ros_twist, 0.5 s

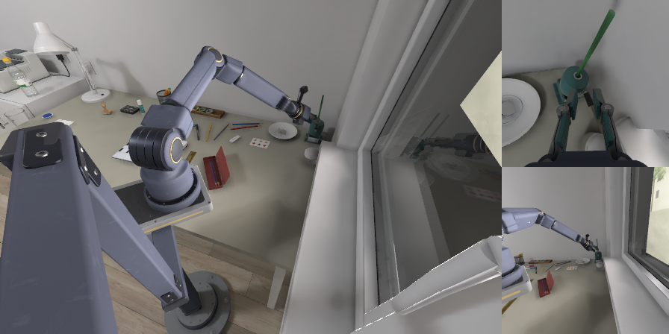R 737 238 143, 81 8 -58, 36 -84 39, 26. Camera 144 -386 659, 30 64 -71, 91 -42 0

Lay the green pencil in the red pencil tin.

twist: {linear: {x: 0.017, y: 0.033, z: 0.022}, angular: {x: 0.64, y: -0.14, z: -0.33}}
gripper: {position: 0.026}
